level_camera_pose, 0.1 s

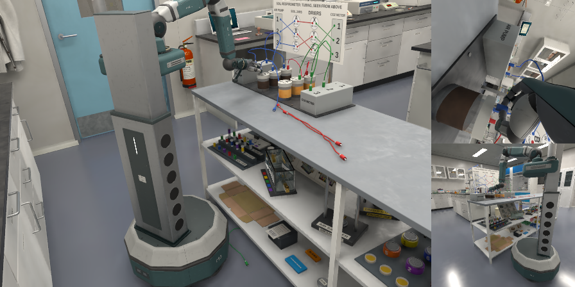R 225 521 1935, 91 41 2, 4 -14 99, 0, tips 15 36 105, 19 57 107, 6 45 63. Base. Camera 1437, -4 44 90, 100 8 0
R556630734591541502504486599000t500500500i500500500m500500500 B500500500

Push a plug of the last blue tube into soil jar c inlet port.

R556633733589546501507486599001t504515491i502485491
